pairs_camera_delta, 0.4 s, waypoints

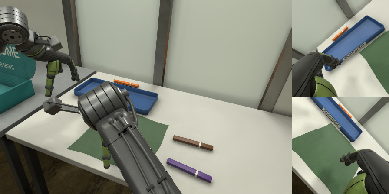R -83 124 523, -6 85 53, 12 -52 84, 96, tips 15 -12 123, 24 105 124, 6 106 125, -10 40 66, -21 39 59. L -260 -38 639, -6 85 52, -39 46 -80, 96, tips 15 12 123, 24 -105 124, 6 -106 125, -10 -40 66, -22 -39 60. Base. Camera 499, 6 -85 -52

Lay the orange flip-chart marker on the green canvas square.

R: position x=+1 y=+0 z=+4 rotation rx=-0.1 ry=+0.0 rz=+0.1 thumb thumb_x=+0 thumb_y=+0 thumb_z=+0 index index_x=+0 index_y=+0 index_z=+0 middle middle_x=-1 middle_y=+0 middle_z=+0 ring ring_x=+0 ring_y=+0 ring_z=+0 little little_x=+0 little_y=+0 little_z=+0 | L: position x=+1 y=+0 z=+5 rotation rx=-0.2 ry=-0.1 rz=+0.1 thumb thumb_x=+0 thumb_y=+0 thumb_z=+0 index index_x=+0 index_y=+0 index_z=+0 middle middle_x=+0 middle_y=+0 middle_z=+0 ring ring_x=+0 ring_y=+0 ring_z=+0 little little_x=+1 little_y=+0 little_z=+0 | base forward=+72 left=-1 turn_left=-7.3
